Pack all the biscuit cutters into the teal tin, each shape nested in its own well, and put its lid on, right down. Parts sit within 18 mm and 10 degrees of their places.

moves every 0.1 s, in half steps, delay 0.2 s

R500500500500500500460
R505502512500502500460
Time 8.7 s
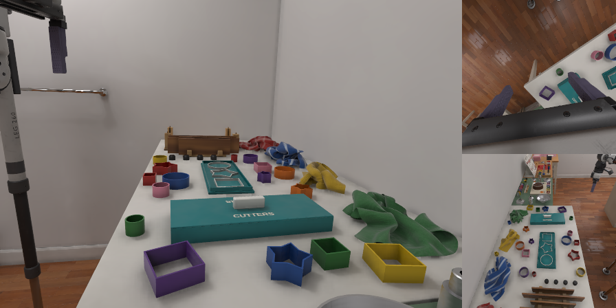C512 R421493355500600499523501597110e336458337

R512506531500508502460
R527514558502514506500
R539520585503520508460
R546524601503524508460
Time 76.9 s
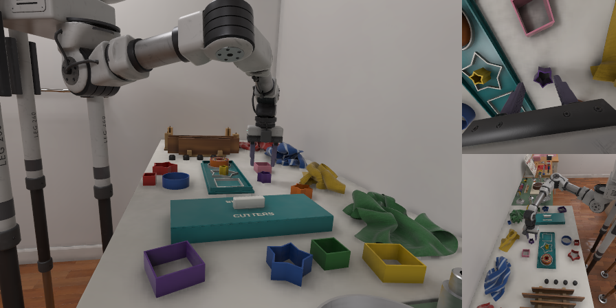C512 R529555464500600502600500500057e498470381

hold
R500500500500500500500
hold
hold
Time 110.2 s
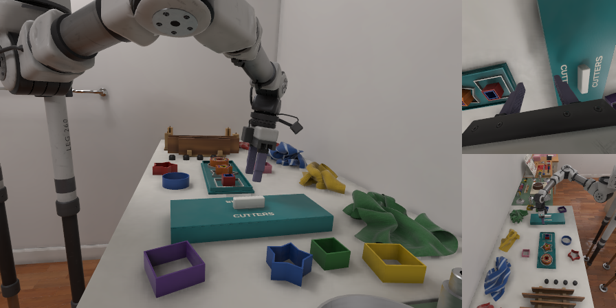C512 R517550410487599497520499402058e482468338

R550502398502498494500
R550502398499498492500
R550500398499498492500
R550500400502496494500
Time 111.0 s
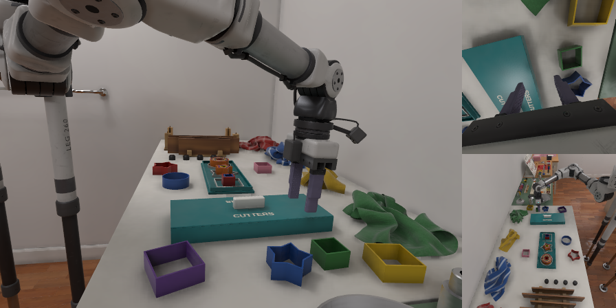C512 R537550368496600498524499403058e468470320

R530534442500498494500
R516532471
R505518490
hold
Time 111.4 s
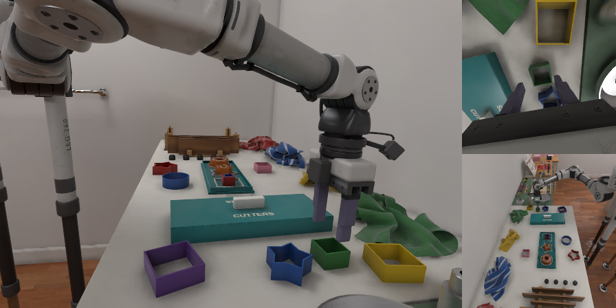C512 R544555353500600499525499403058e465475316

hold
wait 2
R500510500
R500522502
R500534502
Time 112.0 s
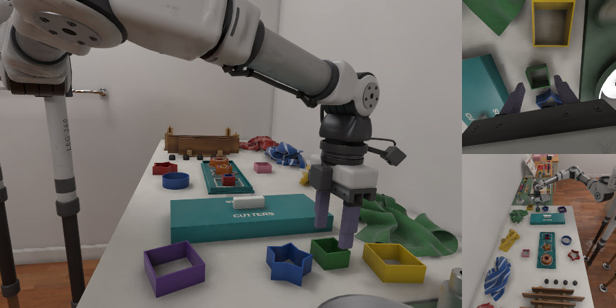C512 R545556352500600499525499403058e465476316

R500536502
R500530500
R500522500
hold
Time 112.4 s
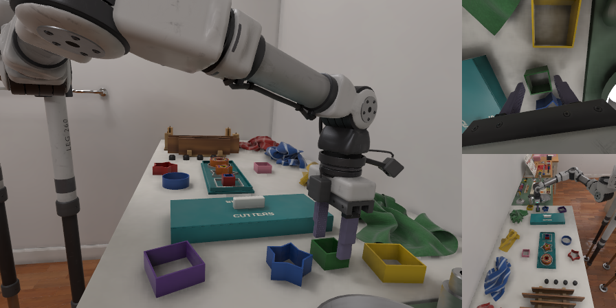C512 R545562353500600499525499403058e466479316

R500504500
hold
hold
R500500500500500500484
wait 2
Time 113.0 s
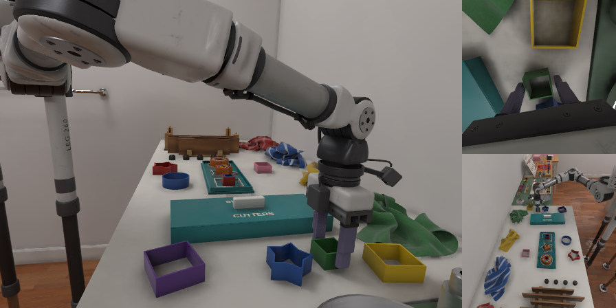C512 R544565353500600499525499403058e466481316

hold
hold
hold
R500488500
R500468502
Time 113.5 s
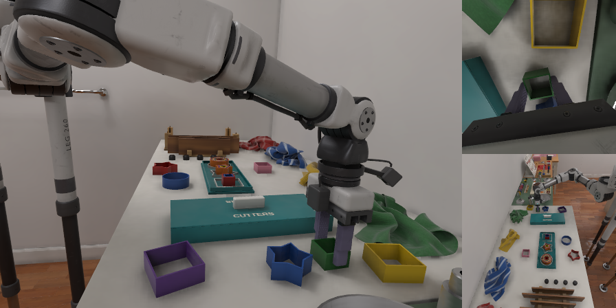C512 R544565353500600499525499403045e466481316

R495442512
R484420529500502500500
R474418554
R462438577500502500500
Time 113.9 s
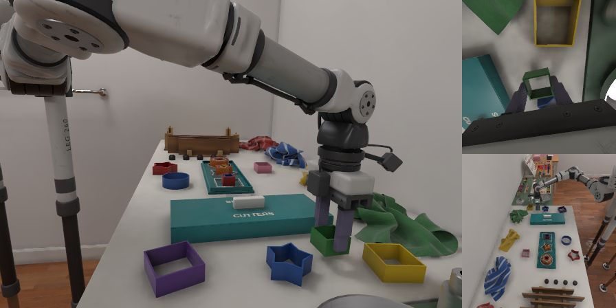C512 R544557354500600499525499403045e466477316

R453466596
R450488604500502502500
R450496606500504502500
R448500606
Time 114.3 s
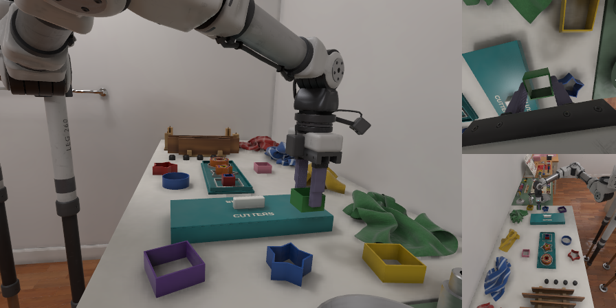C512 R536546370501600499524498403045e465468317

R448500604
R448500604502502500500
R450500606
R450502606500502500500
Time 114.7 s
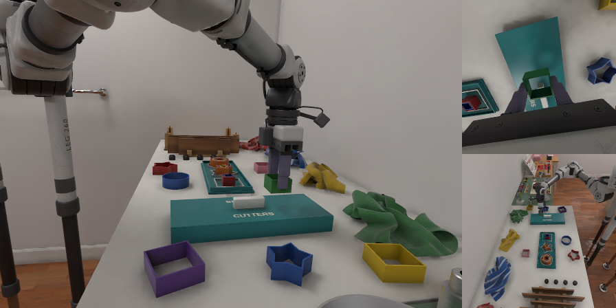C512 R527546389501600499522499402045e470465323

R450500606500502500500
R448500606500504500500
R450500606
R450502604500502502500
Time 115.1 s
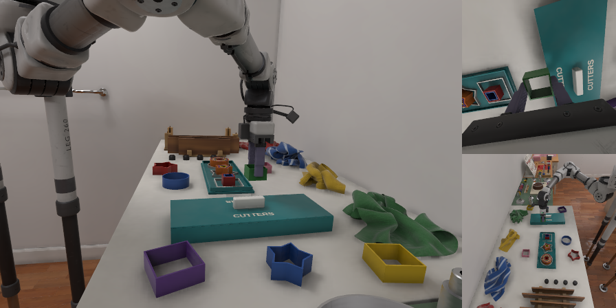C512 R516546413501600499520499402045e478463333

R450506604e540510575
R450516602500502500500
R459528587
R472538558502502500500
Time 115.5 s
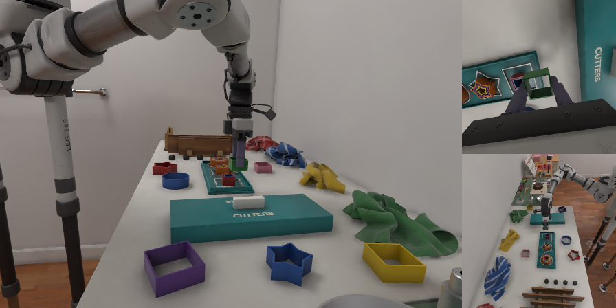C512 R506547435500600499519499402045e486463348

R484534529
R495518510
R498504502500500500500
hold
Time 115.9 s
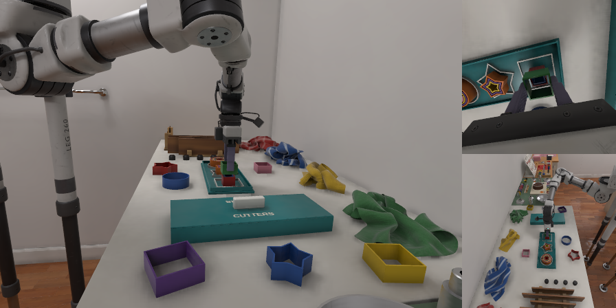C512 R500553445501600500518499402045e491467360

hold
R502504500
R500508500
R500518500
R500526500
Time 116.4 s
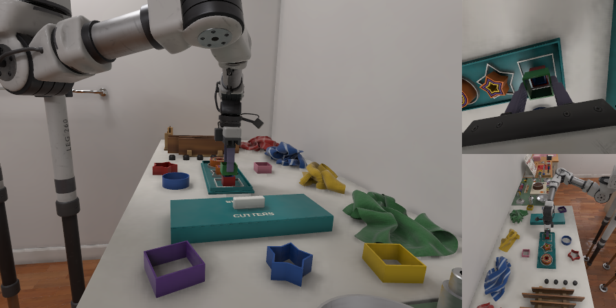C512 R501554445501600499518499402045e491468360

R500534500
R500538500
R500530500
R500520500
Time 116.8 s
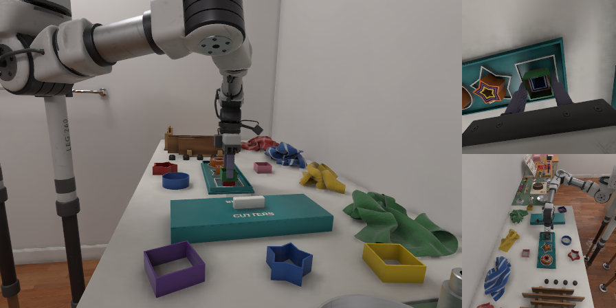C512 R500559445501600499518499402045e492470361

R500508500
hold
hold
R500502500500500500536
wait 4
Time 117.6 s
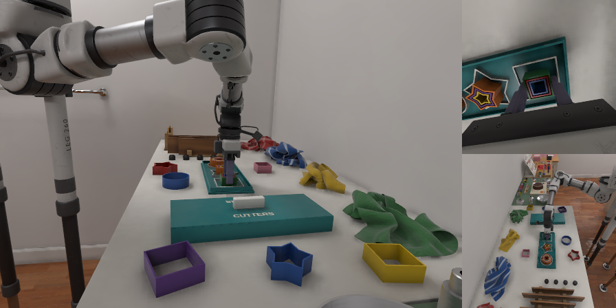C512 R500563445501600499518499402045e493472362

hold
hold
hold
R500488500
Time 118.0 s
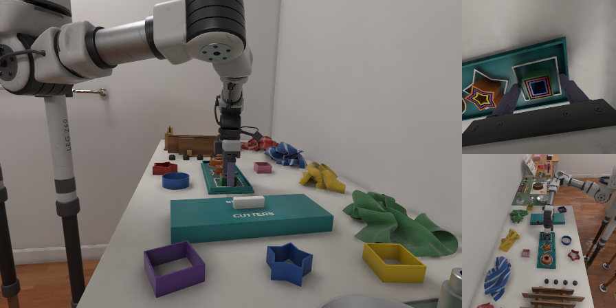C512 R500563445501600499518499402078e493473362

R500468500
R505450484500496500500
R511438455500492500500
R518444424500486500500
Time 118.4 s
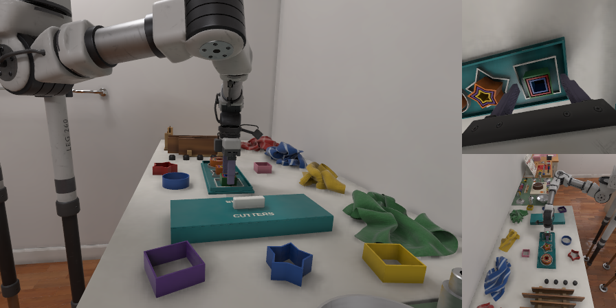C512 R500560445501600500518499402081e492471361

R523464404500480502500
R524486394500476502500
R526496392500474500500
R525500390500474500500
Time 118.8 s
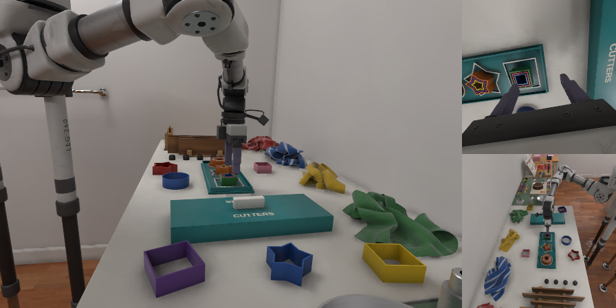C512 R503550432501600500527499404081e486465348

R527500390498476500500
R527502390498476500500
R528500392500476500500
R525500390500476500500
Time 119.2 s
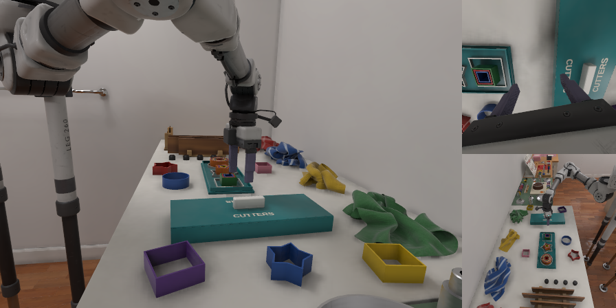C512 R508549410500600500543500410081e476465330

R525500390500474500500
R525500390500474500500
R527500390500476500500
R527500390498476500500
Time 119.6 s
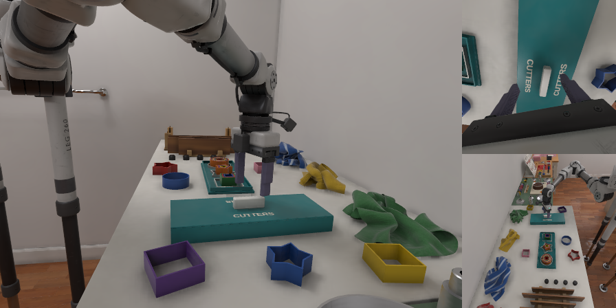C512 R514550388500600500558500419081e464466317

R527502390498476498500
R528506392500474498500
R526514392500474500500
R521524410500478500500
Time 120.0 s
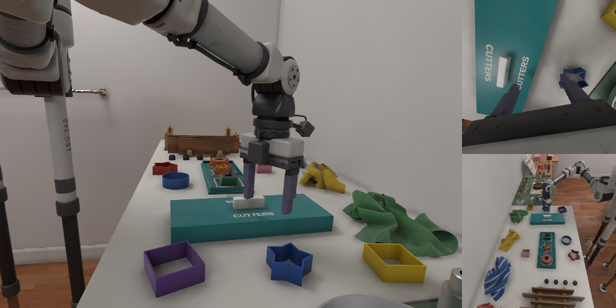C512 R518550368500600499570500428081e453467309

R515534439500482500500
R509532467
R503518488498494500500
hold
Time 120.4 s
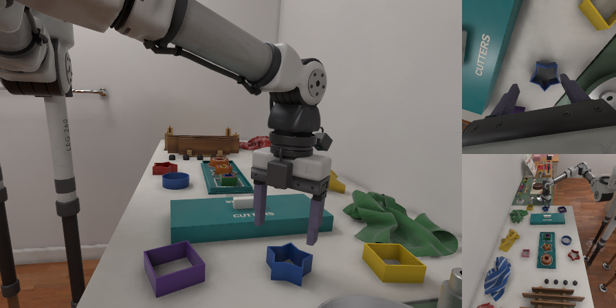C512 R523554347500600500581500442081e448472304

hold
hold
hold
hold
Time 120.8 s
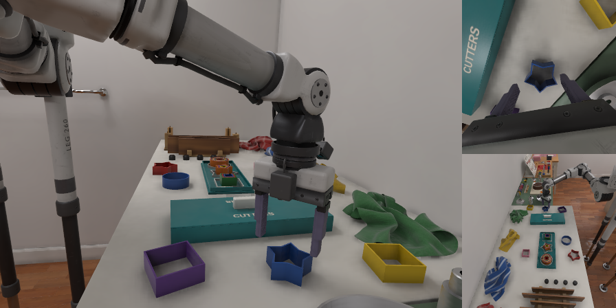C512 R524556346500600499583499444081e448473304

hold
R502500502
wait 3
R498510500
R498520500
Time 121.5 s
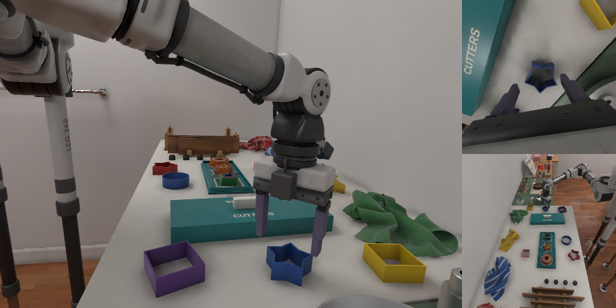C512 R524556346500600499583499444081e448473304

R500532500
R500538500
R500534500
R500522500
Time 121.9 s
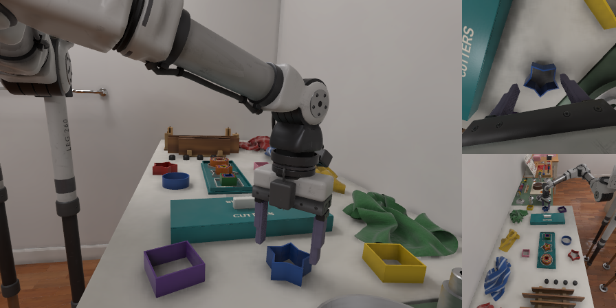C512 R524561346500600499583500444081e449475304

hold
hold
hold
R500500500502500500482
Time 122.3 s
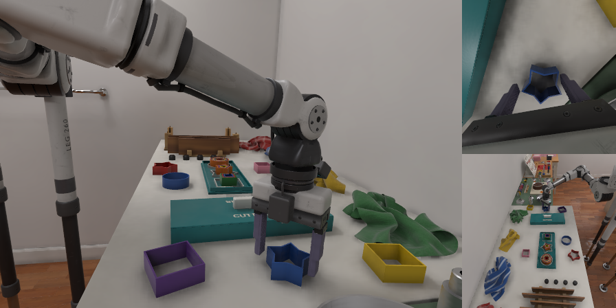C512 R524565346500600499583499444081e449478304

hold
hold
hold
R500496500
R500480500
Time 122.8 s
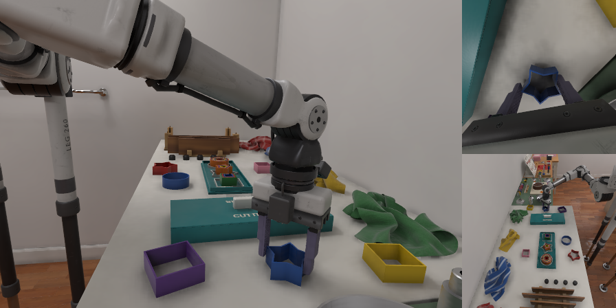C512 R524565346500600500583500444066e449478304

R498460502500500498496
R495434518
R491418541500498500500
R485426567
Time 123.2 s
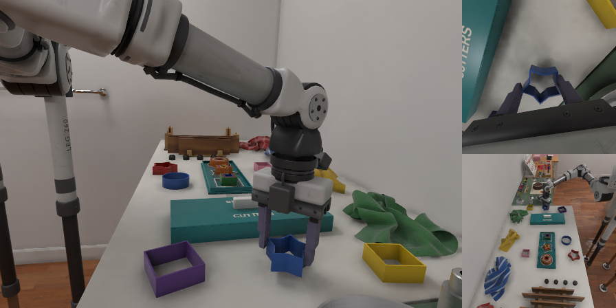C512 R523560346501600500583499444066e448476304

R479450590498496502500
R476476602
R476490608500496500500
R474498608502496500500
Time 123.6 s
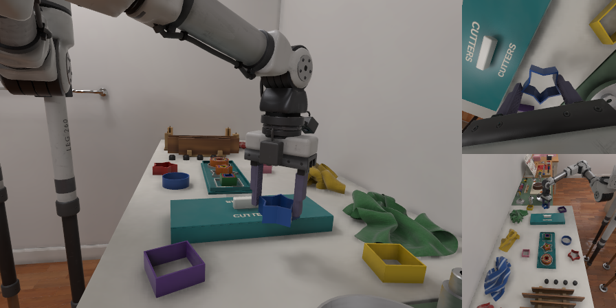C512 R520546361500600499584499445066e450467307

R474500608502496500500
R474502608500496500500
R476500608500496500500
R474500608
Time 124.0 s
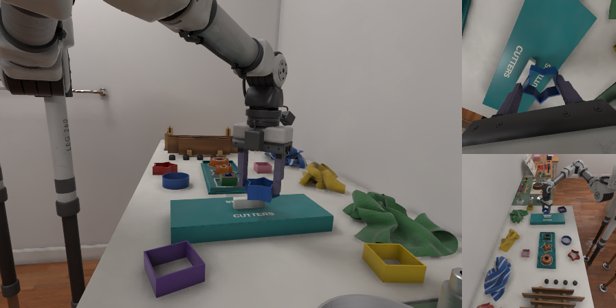C512 R515546383501600499585499447066e459465314

R476500606500498500500
R474500608500496500500
R474500608
R474500608502496500500
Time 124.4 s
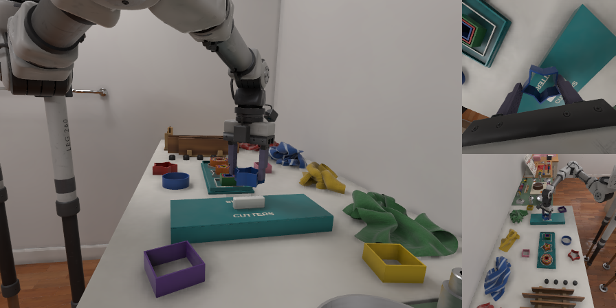C512 R511546404501600499586499449066e471464325

R476500608502496500500
R476500608500496500500
R474500608500496500500
R474500606
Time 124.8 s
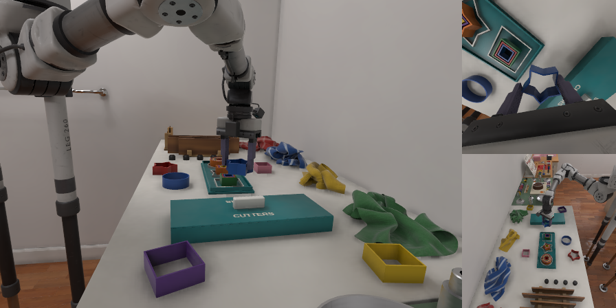C512 R506546424501600499587499451066e482464340

R474500606502496500500
R474500608
R474502608500496500500
R476510606500496500500
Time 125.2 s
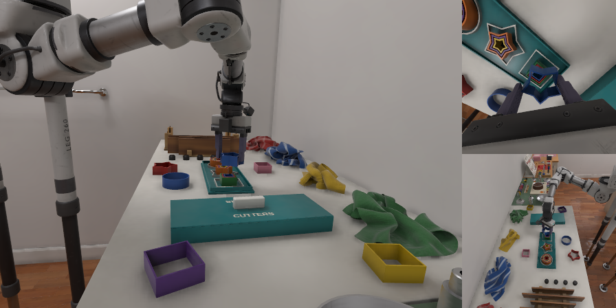C512 R501546446501600499588499453066e490466359

R478520600
R484532575502498500500
R489538545
R495526518500498500500
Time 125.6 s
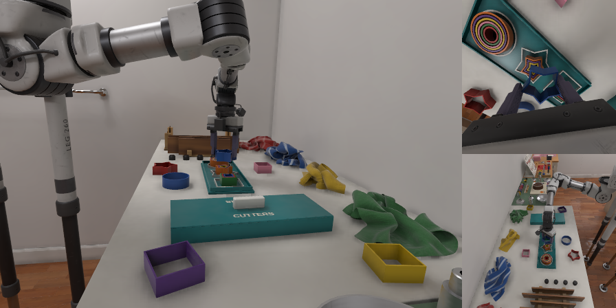C512 R496548467501600499590499456066e494469380

R498510504500498500500
hold
hold
R500500500
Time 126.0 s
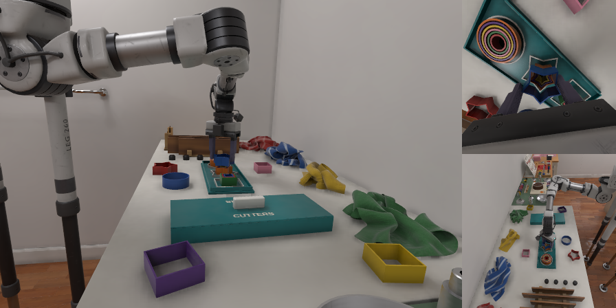C512 R495553473501600499590499457066e495472386

R500502500
R502504500502502500500
R502512498
R502522498
R500532500
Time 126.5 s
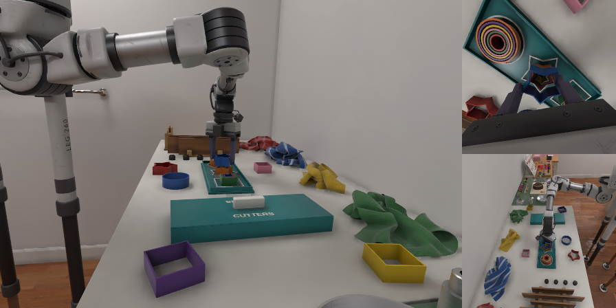C512 R495553473501600500590499457066e495472386

R500538502
R500534500
R500524500
R500512500
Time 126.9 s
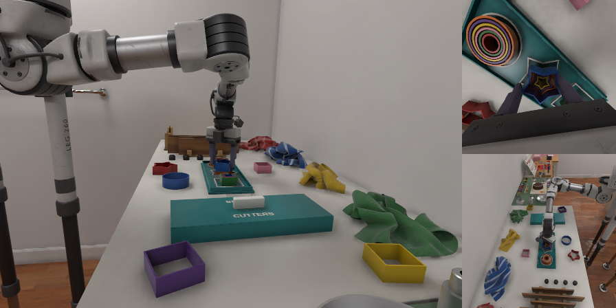C512 R495559473501600500590499456066e496475386

hold
hold
hold
R500500500500500500527
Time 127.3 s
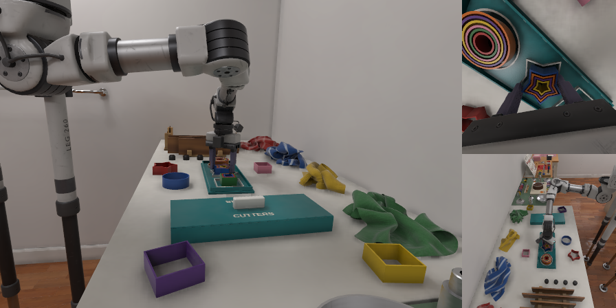C512 R495563473501600500590499456066e496477387

hold
hold
hold
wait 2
R500490500
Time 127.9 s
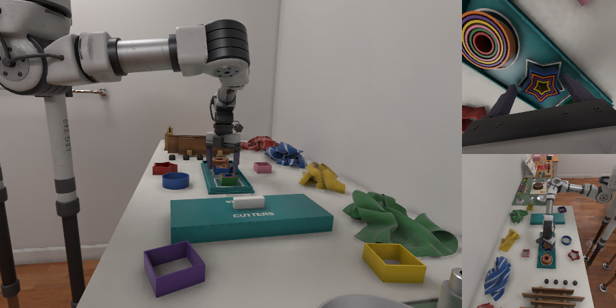C512 R495563473501600500590499456093e496477387

R500472500
R484452501
R458438505
R428444508
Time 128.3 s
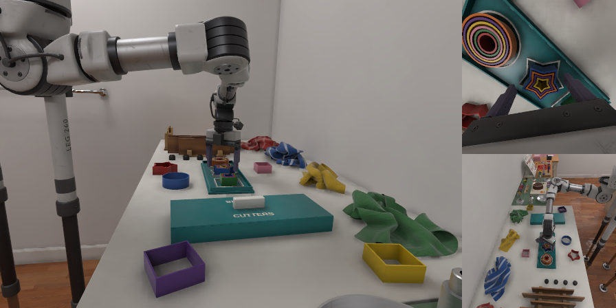C512 R495559473501600500590499456093e496476386

R409464511e495480518
R397484512
R393494512
R393498512
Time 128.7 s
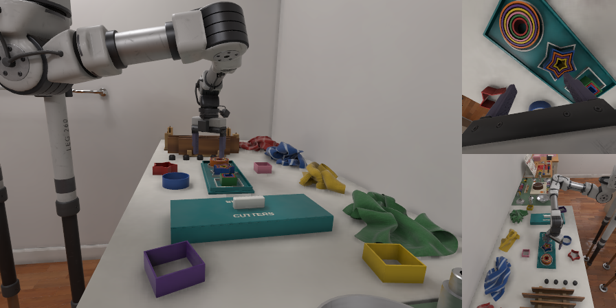C512 R480550475501600501590499456093e494469387

R391500513
R393506512
R395516512498498500500
R411526511
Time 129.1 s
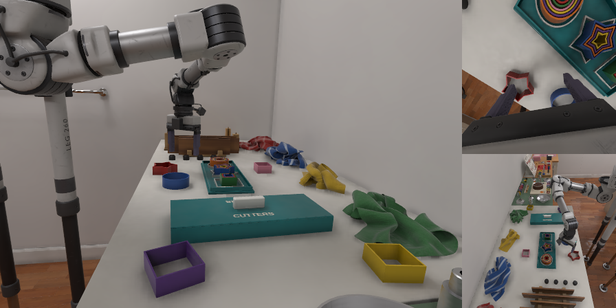C512 R458549477501600501590499456093e493468396

R439534509
R470530504
R490518501
hold
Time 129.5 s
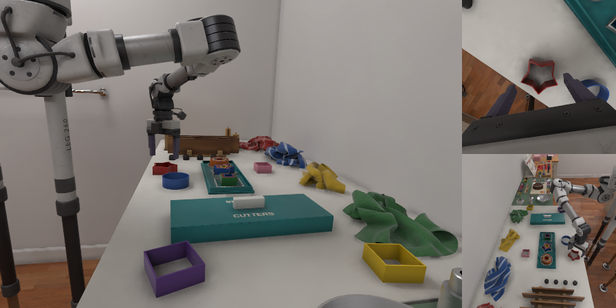C512 R442555479501600500590499457093e491469408

R500500500
hold
R500502500
R500510500
R500520500
R500530500
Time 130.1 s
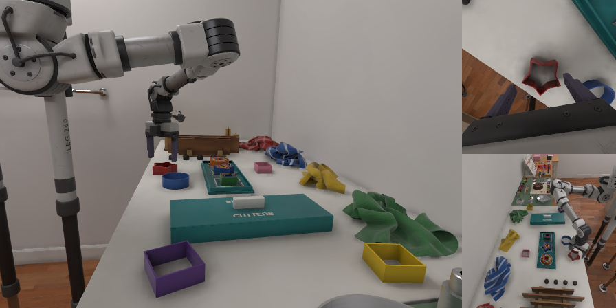C512 R442556479501600500590499457093e491470409

R500536500
R500532500
R500522500
R500510500
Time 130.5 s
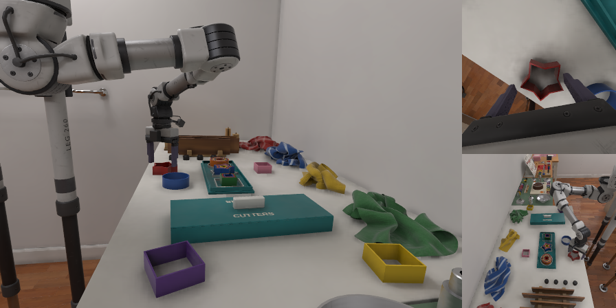C512 R442562479501600500590499457093e491473410

hold
hold
R500500498500500500482
hold
R500500500
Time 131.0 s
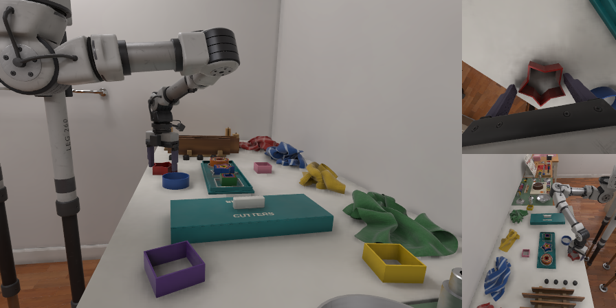C512 R442565479501600500590499457093e491475411

hold
hold
hold
R500498500
